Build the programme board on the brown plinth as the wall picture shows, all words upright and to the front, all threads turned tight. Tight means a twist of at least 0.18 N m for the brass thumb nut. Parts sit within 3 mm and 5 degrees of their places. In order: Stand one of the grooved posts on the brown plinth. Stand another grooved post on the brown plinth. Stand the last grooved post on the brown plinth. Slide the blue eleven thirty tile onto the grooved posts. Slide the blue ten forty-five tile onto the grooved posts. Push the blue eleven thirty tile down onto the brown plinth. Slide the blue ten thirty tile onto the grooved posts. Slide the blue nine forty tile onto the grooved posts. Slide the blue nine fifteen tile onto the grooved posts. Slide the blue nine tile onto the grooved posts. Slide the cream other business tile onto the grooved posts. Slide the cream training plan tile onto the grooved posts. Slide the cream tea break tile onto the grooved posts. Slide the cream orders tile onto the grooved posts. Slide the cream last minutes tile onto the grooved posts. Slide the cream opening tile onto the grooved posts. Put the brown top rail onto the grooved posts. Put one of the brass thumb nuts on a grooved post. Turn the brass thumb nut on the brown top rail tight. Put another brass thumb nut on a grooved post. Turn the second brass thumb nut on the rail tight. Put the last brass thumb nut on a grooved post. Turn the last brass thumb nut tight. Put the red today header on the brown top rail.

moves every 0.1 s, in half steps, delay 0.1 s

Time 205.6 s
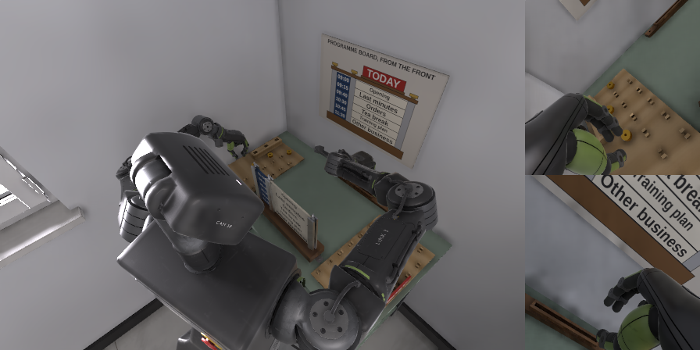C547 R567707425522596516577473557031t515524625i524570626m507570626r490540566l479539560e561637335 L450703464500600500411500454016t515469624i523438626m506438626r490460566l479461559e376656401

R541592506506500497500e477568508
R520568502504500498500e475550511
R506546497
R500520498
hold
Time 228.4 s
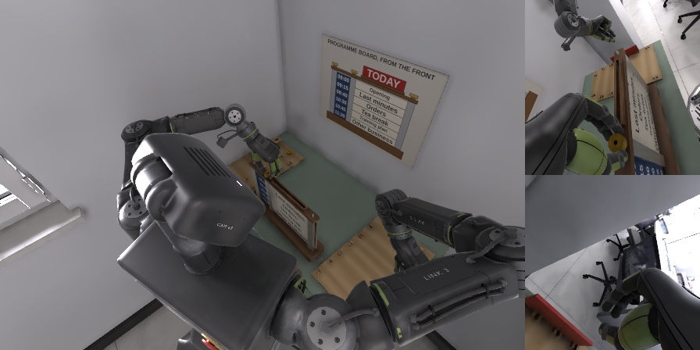C547 R570703324475592471562492422013t515533624i524561625m506560625r490540566l479539560e583620297 L482677409499600496428502569019t516470625i524437626m507437626r490457556l478458551e393630414

L500498498502534498500t500501500i500499500m500499500
L498500498502514500500t500503500i500497500m500497500
Lt500504500i500495500m500495500
Lt499505499i500494499m500494499r500501504l500501501
Lt499502500i500496500m500497500l500502505
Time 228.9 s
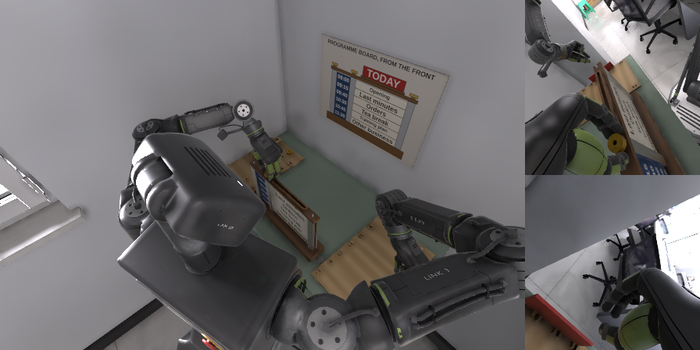C547 R570703324475592471562492422013t515533624i524561625m506560625r490540566l479539560e583620297 L482677409499600497436502576030t516476624i524431626m507431625r490458558l478459551e397631414

Li500499500r500503504l500501504
L500496498500496500500r500501505l500500504
L498492498500464500500r500501505l501501504
L496488498502428500500r500500504l501501504
L496488496502414500500e440480480
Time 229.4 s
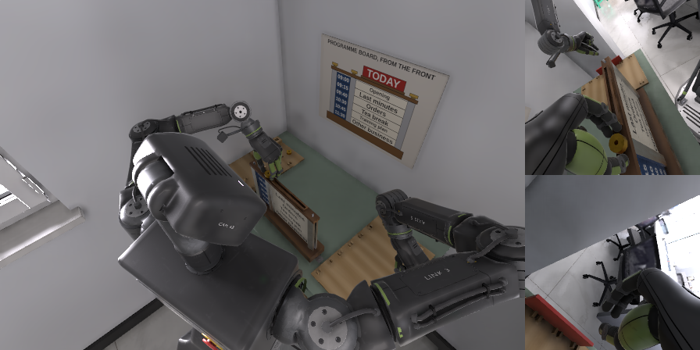C547 R570703324475592471562492422013t515533624i524561625m506560625r490540566l479539560e583620297 L482675409500600498413501549030t515476625i524431626m507431626r490460565l479461559e390630413

L498490496502414500500r500500501e450472481
L498492498502416500500l500500501e462476484
L500496498500418500500e475480488
L500496496500420500500
L500498496500420500500e508502503
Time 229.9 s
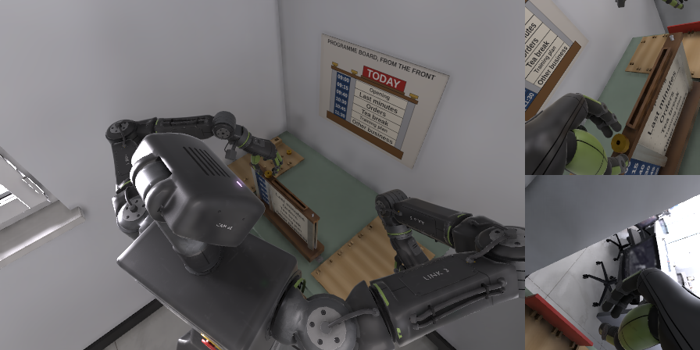C547 R570703324475592471562492422013t515533624i524561625m506560625r490540566l479539560e583620297 L481674408500600498401500483030t515476625i524431626m507431626r490460566l479461560e381623409

L500498498500414500500e527530513
L500498498500408500500t500497500i500503500m500502500e551546523
L500498498500400500500t500495499i499503499m500502499
L502500498500392500500t500491498i499505499m500504499r500500499l500500499
L502504498500392500500t500497499i500503499m500502499r499500500l501500500
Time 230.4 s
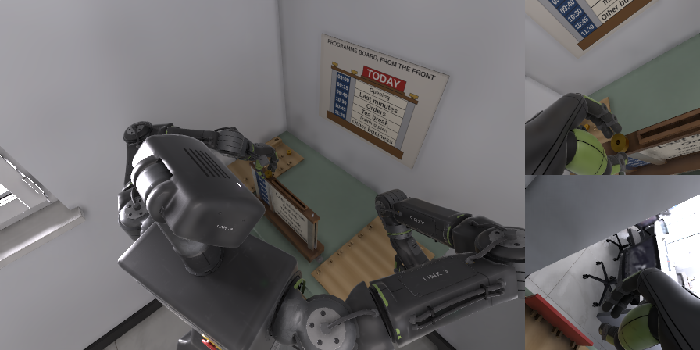C547 R570703324475592471562492422013t515533624i524561625m506560625r490540566l479539560e583620297 L482675408502600498459499409020t515469624i523435625m507434625r490460565l479461559e397630414

Re500502502 L502508498500398502500t500494498i500504499m500503499r500500499l500500499e612484517
L500508498t501496499r500500498l500500498e563474508
L496504500502516504500t501494499r500500497e484480500
L494504501500574502500t502494499m499503499r500500497l501500497
L492504499498604502500t502492498i499503499r500500497
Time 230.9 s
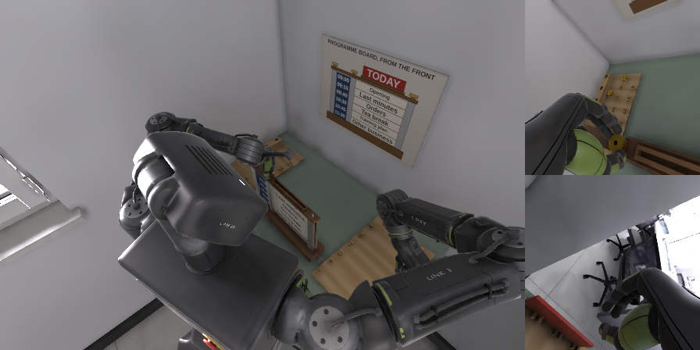C547 R570704324475592471562492422013t515533624i524561625m506560625r490540566l479539560e583620297 L482676408501600498468499405019t515469624i524436625m506434624r490460563l479461557e403627416

L494502499500610500500t501491498i499504499m500504499r500500497l501499498
L496502500500602500500t500490497i499505499l500499498e411502471
L498502502500594500500t500490497i499506499m500505499r500499497l500500498
L498502502500590500500t500489497i499507499l500500498
L498502502500586498500
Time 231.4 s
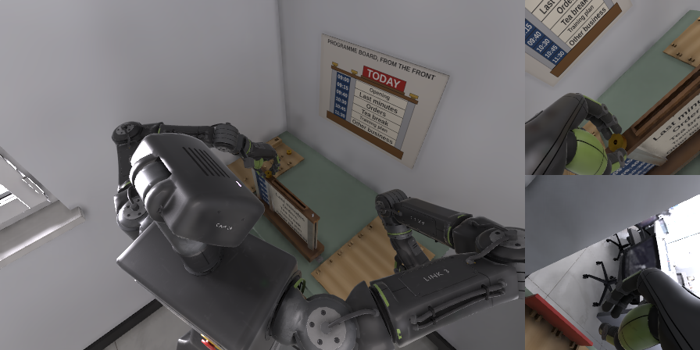C547 R570703324475592471562492422013t515533624i524561625m506560625r490540566l479539560e583620297 L481676408500600499403499476018t516469623i523435625m506435624r490459558l479460553e383628410

L498502502500582498500t499489497r500499498l500499498
L498502502500582500500
L500502500498584500500e531528513
L500500500498586500500r499499499l500499499
L500502500498588500500
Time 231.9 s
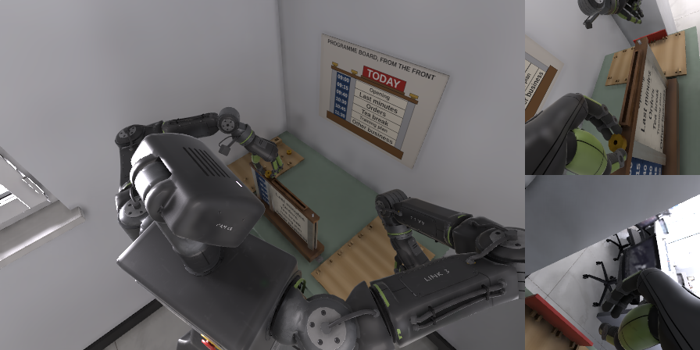C547 R570703324475592471562492422013t515533624i524561625m506560625r490540566l479539560e583620297 L481676409499600499413500550018t516469624i523436625m506435625r490458556l478459551e387632412

L500500500500580500500t500493498i500504499m500503499r500499500
L500500498500554498500t500498500i500501500m500501500r501500500l500501500
L500500498500516500500t500502500i500498500m500499500
L498494498500464500500t500503500i500496500m500497500r500501500
L496490498500426500500m500497500
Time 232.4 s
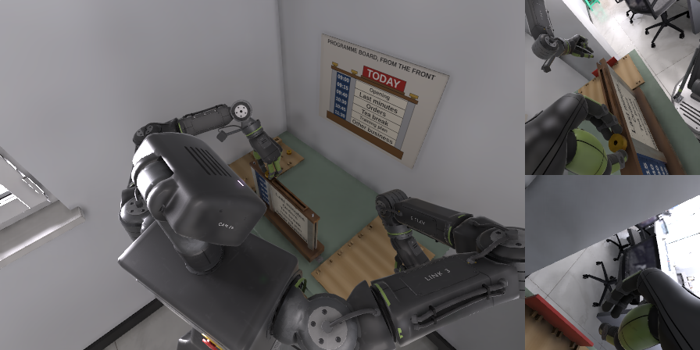C547 R570703324475592471562492422013t515533624i524561625m506560625r490540566l479539560e583620296 L482676409499600499424500565023t516471624i524434625m506434625r491458556l478459551e393634413

L496490498500410498500m500499500
L498492496500408498500t500501500r500500502l501500501
L500494496500410498500t500502500m500499500r500500504l501501503
L502496498498414498500r500501503l501502504
L500498498498416500500t499502501r500501506l500501505
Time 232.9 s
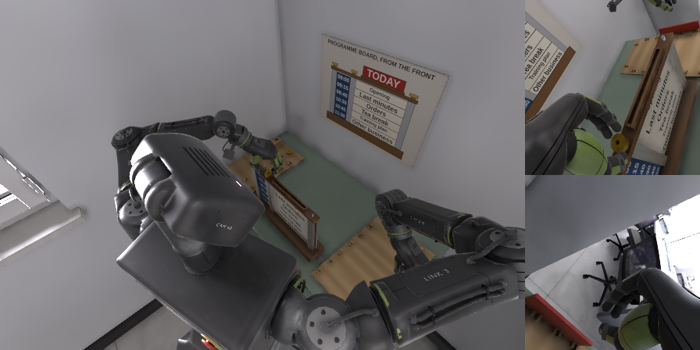C547 R570703324475592471562492422013t515533624i524561625m506560625r490540566l479539560e583620297 L481674408500600498402500481027t516474624i524432625m506432625r490459560l479461555e382631409

Re500502502 L500498496500412500500l500500504e523518510
L500498498500404500500r500500504e550544517
L500500498500396500500t500495500i500505500m501504501r500500503l501500503
L500502498500390500500
L502502498500388500500m500505500e617496525
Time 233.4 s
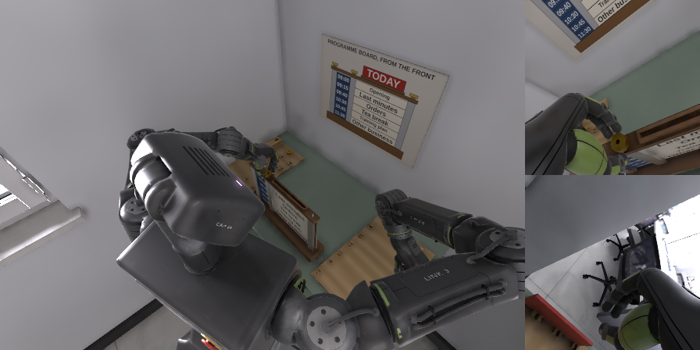C547 R570703324475592471562492422013t515533624i524561625m506560625r490540566l479539560e583620297 L481675408501600498457498410021t515471625i524435625m507434626r491460566l479461560e396637414

L502506498500394502500t500497499i499500499m500500499e611464521
Re498498504 L500508498500436502500t501492498i499502499m500502498r499500498l500500498e569458509
L496504498500508502500t502487496i499505499m500504498r500500497e494476499
L494500501500570502500t502490497i500505499r500500497l501500497e429490491
L492502501500602502500t501492498r500500497
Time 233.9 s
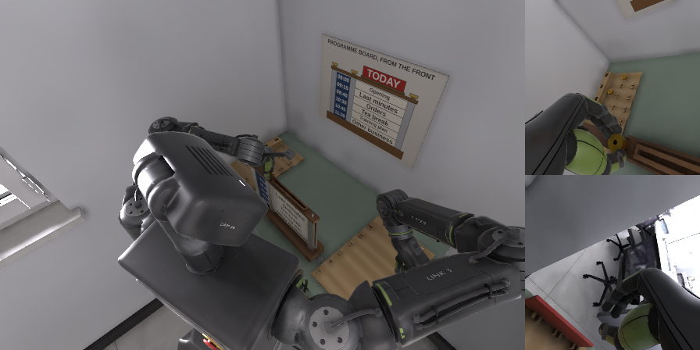C547 R570703324475592471562492422013t515533624i524561625m506560625r490540566l479539560e583620297 L482676408500600498469498405019t516469624i524435625m506435625r490460564l479461557e403630416

L494500501500610500500t500491498i499506499m500505499r500500497l501500497
L498500500500604498500t499490497i499506498r500500497
L498500502500598498500t499488496i499507498m500505498r500500497l500500498e431498475
L498500502500592500500r500500497l500500498
L498500502500588500500l500500498
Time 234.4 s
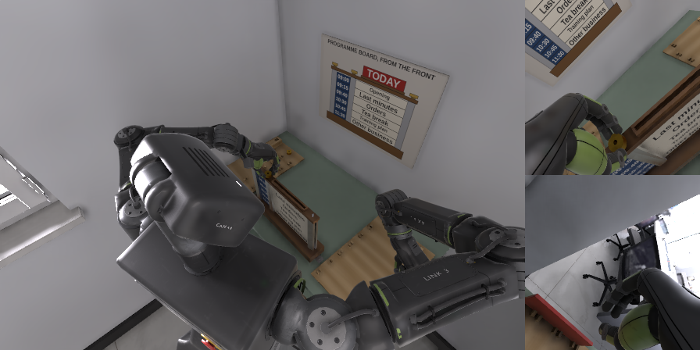C547 R570703324475592471562492422013t515533624i524561625m506560625r490540566l479539560e583620297 L481676408499600499403499476018t516469624i524436625m507435625r491460559l479461553e382630410

L500500500500584498500r500499498l500499498
L500500500498586498500
L500500500498586500500
L500500500500586500500t499488497r499499499l500499499e548526517
L500500500500588500500
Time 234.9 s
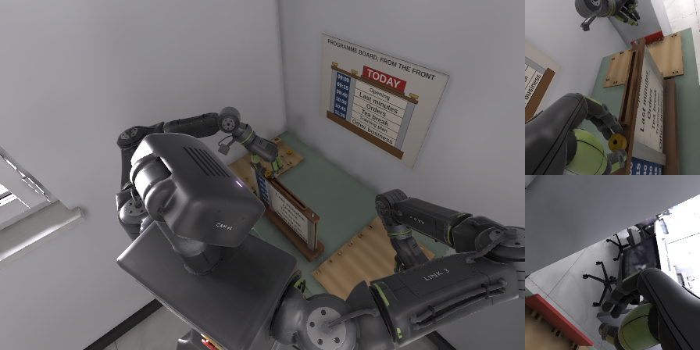C547 R570703324475592471562492422013t515533624i524561625m506560625r490540566l479539560e583620297 L481676409500600499415500553018t516469624i524436625m507435624r490459557l479459552e388634412

L500498498500574500500t499493498i499503499m500503499
L500498498500548500500t500499500i500501500m500501500r501501501l500501501
L500498498500506500500t500502500i500498500m500498500
L498492498500454500500t500503500i500497500m500497500
L496490498500418500500
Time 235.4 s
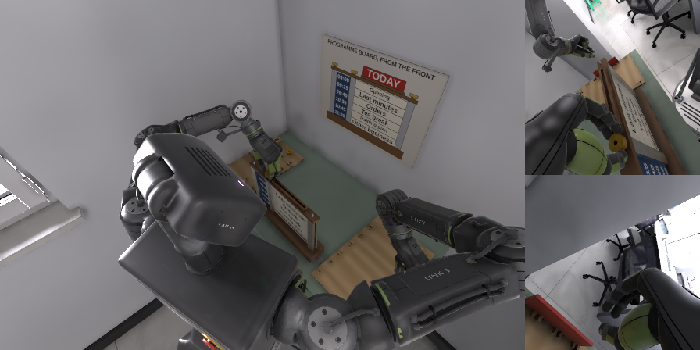C547 R570703324475592471562492422013t515533624i524561625m506560625r490540566l479539560e583620297 L482676409500600499423500563023t516471624i524434625m507433625r491460558l478460552e393636413

L496490496500408500500m500499500
L498492496500410500500t500501500
L500494498500412500500t500502500i500499500r499500503l501501502e471478489
L500496496500412500500m500499500r499501504l501501505
Re500500502 L500498496500410498500t500502500e506512501
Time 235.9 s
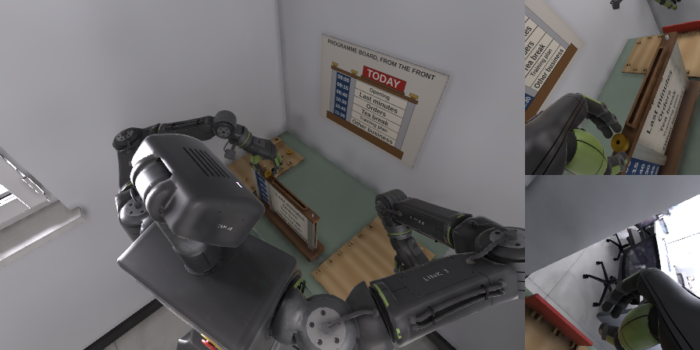C547 R570703324475592471562492422013t515533624i524561625m506560625r490540566l479539560e583620297 L481675409499600499401499485027t515474624i524432625m507432625r490460560l479461555e382631409

L500498496500406498500r500499504e531548509
L500498498500400500500t500497500i500503500m500503500r500499505l500500503e564562518
L502500500500390500500i500504500
L502504498498384500500t500496500i500504500m500504500
L502506496500390502500t499500500i499500500m500499500e617492523
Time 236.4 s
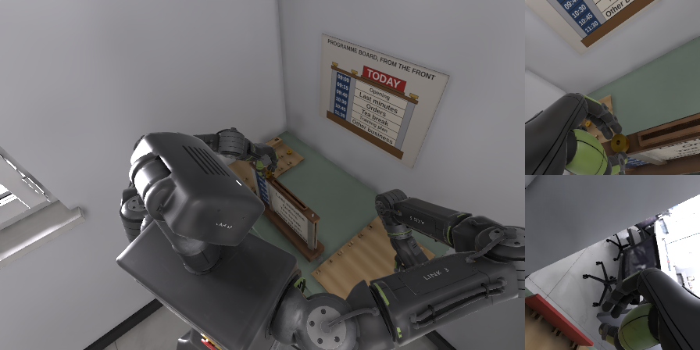C547 R570703324475592471562492422013t515533624i524561625m506560625r490540566l479539560e583620297 L482675408501600497455498411022t515471624i524435625m507434625r490460566l479461559e400642414

L500508496500404502500t500496499i499502499m500501499r500500498l500499499e602452516
L498504498502464502500t501494498m500503499r500500497l500499498e537438508
L496500500502536502500t501492498i500504499r500500497l501500497
L492500501498586502500m499505499r500500497l501500498
L492500501498608502500t499492498i500504499r500500497l500500498e385494479
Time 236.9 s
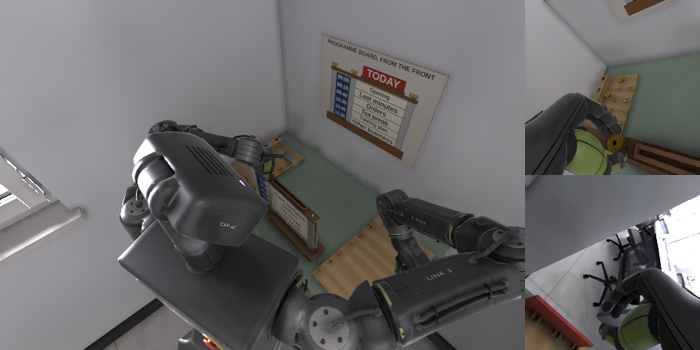C547 R570703324475592471562492422013t515533624i524561625m506560625r490540566l479539560e583620297 L482677408500600498462498407020t516470623i524436625m506434625r490460563l479461557e401633415

L496500500500610500500t499491498i499505499m500505499r500500497l500500498e395496472
L498500500500602498500t499489497m500505498r500500497l500500498
L498500502500596498500t498489497i499506499m500506498r500500497l501499498
L498500502500592498500
L498500502500590498500r500499498l500499498
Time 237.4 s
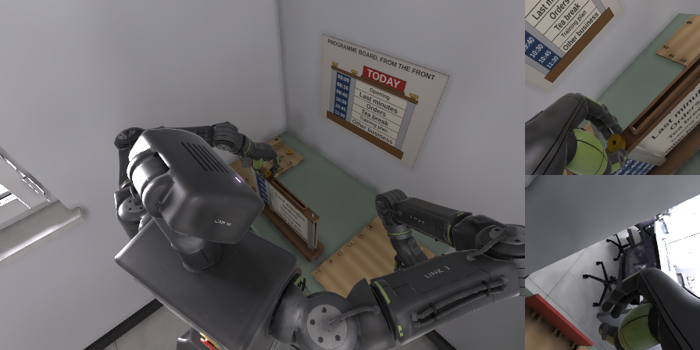C547 R570703324475592471562492422013t515533624i524561625m506560625r490540566l479539560e583619297 L481676408500600498401499483018t516469624i524437625m506435624r490460559l479460553e382632409

L498500502500588498500
L500500502500588498500
L500500502500588500500m500506498r499499499l500499499e542530516
L500500500500586500500
L500498498498584500500t498491498i499504499m500505499
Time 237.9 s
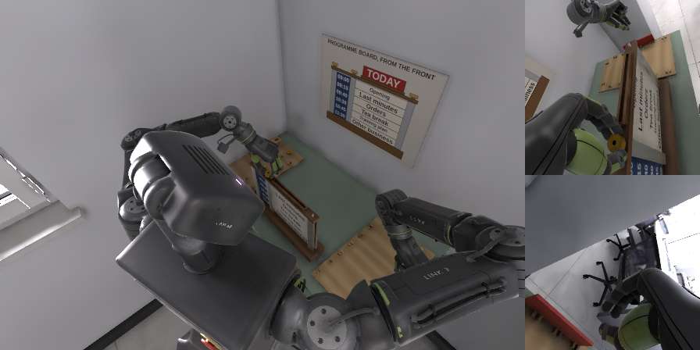C547 R570704324475592471562492422013t515533624i524561625m506560625r490540566l479539560e583620297 L481676409500600500415500553018t516469624i524437625m506435624r490458557l478459552e390637412

L500498500498562500500t499497499i500501499m500502499r501500500
L502500500500534500500t500501500i500499500m500499500l500501501
L500500498500514500500t500503500i500497500m500497500
hold
L498498498
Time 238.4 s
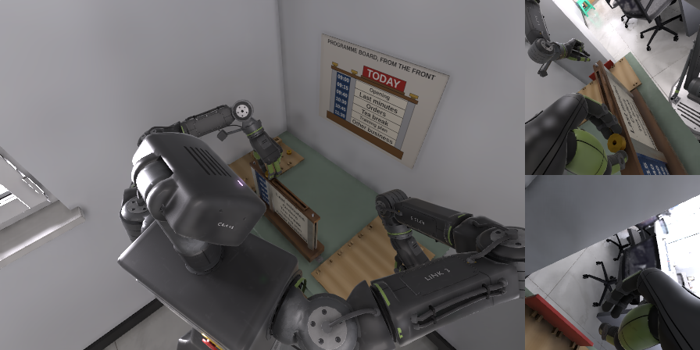C547 R570703324475592471562492422013t515533624i524561625m506560625r490540566l479539560e583620297 L482677409500600499435501576025t516472624i524434625m506432625r491458557l478459552e397639414

Lm500501500
Lm500501500
L500496498500496500500
L498494498502464500500
L496490498502428500500t500501500i500499500r499501502l501500501
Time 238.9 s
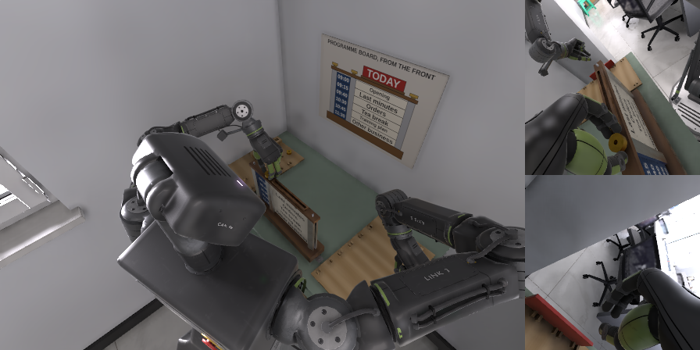C547 R570703324475592471562492422013t515533624i524561625m506560625r490540566l479539560e583620297 L482676409500600499422500563025t516472624i524433625m506433625r491458557l478459552e395638413

L496488496500410500500e438482482
L496490496500406500500e448474483
L498494496500406498500t500501500m500499500r500500502l500500502
L500496496500410498500i500499500
L502498498500412500500r500500503e498504500
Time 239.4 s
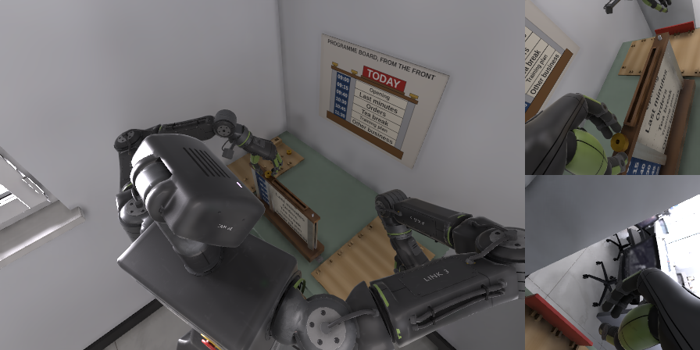C547 R569703324475592471562492422013t515533624i524561625m506560625r490540566l479539560e583620296 L481674408500600499400500491027t515474624i524432625m506432625r490459560l478459555e382633409

L502500498498410500500t500501500r500500504l500500502e525536508
L502500498498402500500r500500504e552552515
L500500498500394500500t500497500i500504500m500504500r500500504l501501504
L500500498502386500500
L500504496500386500500i500504500m500504500e615500525
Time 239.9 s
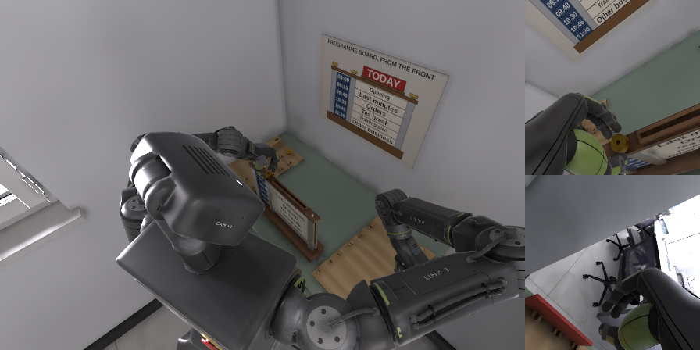C547 R570703324475592471562492422013t515533624i524561625m506560625r490540566l479539560e583620297 L481675408501600498448499415023t516472624i524434625m506435625r490460566l479460559e397642414

L502506496500396502500t500501500i500499500m500499500e607466522
L500506498502436504500t500497499i500501499m500501499r500500499e568436513
L498502500502508502500t501491498i499504499m500504498r500500497l500500497e490436503
L494502501498568502500t501490498m500505498
L492500501498596502500t500493498m500504499r500500497
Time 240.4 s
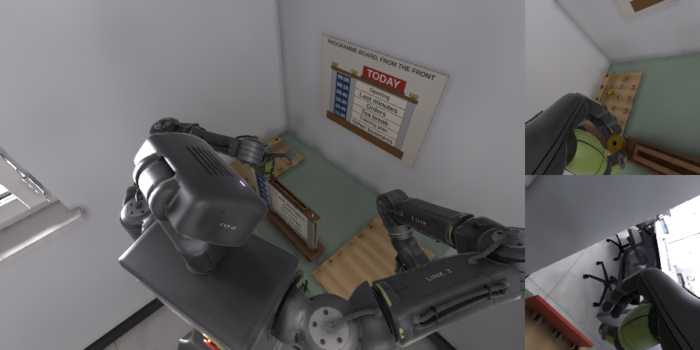C547 R570703324475592471562492422013t515533624i524561625m506560625r490540566l479539560e583620297 L482677408500600498470498405019t517470623i523436625m506435624r490460564l479460557e404631416

L494500501500604500500t499492498i500504499m500505499r500500497l501500498
L496500500500602500500t498491498i499505499r500500497l501499498
L496500500500598500500r500500497l501499498
L498500500500592498500t498489497i499506498m500507498r500500497l500500498
L498500502500588498500l500500498
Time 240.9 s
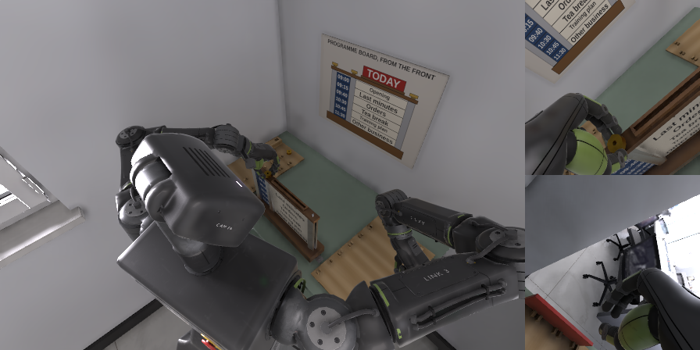C547 R570703324475592471562492422013t515533624i524561625m506560625r490540566l479539560e583620297 L481676408500600499406499465019t516470624i523436625m506435625r490460560l479460554e383632410

L498500502500586500500r500499497l500500498
L498500502498586500500
L500500502498586500500
L500500500500588498500i499505499r499499499l500499499e546528516
L500498500500588498500
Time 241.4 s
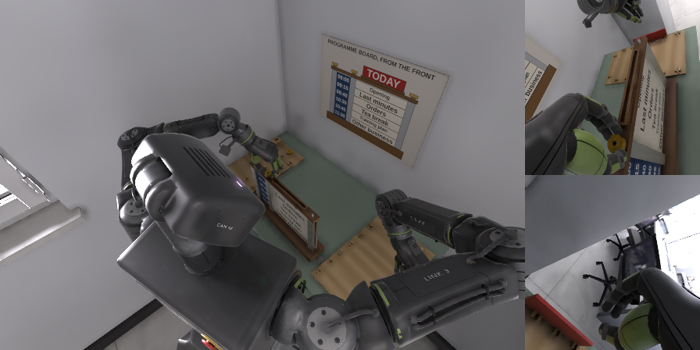C547 R570703324475592471562492422013t515533624i524561625m506560625r490540566l479539560e583620297 L481677409500600499410500543018t516470624i523437624m506436625r490459557l479459552e388635412

L500498500498578500500t499493498i500503499m500504499
L500500500498552500500t500498500i500501500m500501500r501500500l500501500
L500498498500516500500t500502500i500499500m500499500
L496492496502464502500t500503500i500497500m500497500
L496490498502422502500l501500501
